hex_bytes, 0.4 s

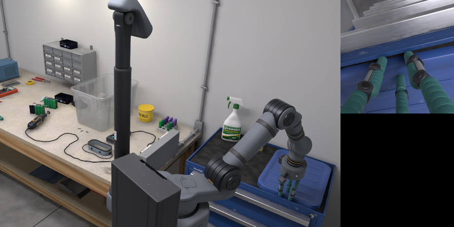R 599 926 1145, 11 98 16, -99 10 5, 35. Base. Camera 956, 3 44 90, 100 -8 0

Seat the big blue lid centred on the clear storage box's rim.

7F07F37A98067FF7FDCC8800800800
